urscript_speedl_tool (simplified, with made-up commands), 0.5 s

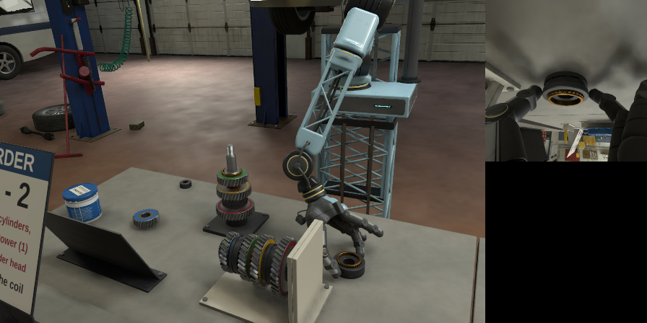R 229 682 889, 39 82 -42, 73 0 68, 84, tips 0 -56 176, 30 123 158, 0 52 178, -30 124 157. Base. Camera 1628, -3 40 92, 100 7 0

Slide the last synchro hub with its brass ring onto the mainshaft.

speedl(in_tool([-0.001, 0.000, -0.001, 0.00, 0.00, 0.00]), a=5)
rq_move(157)
set_thumb([0.000, 0.058, -0.010])
set_index([0.000, -0.017, 0.013])
set_middle([0.000, -0.089, -0.024])
set_ring([0.000, -0.015, 0.013])
set_base([0.000, 0.000, 0.000])
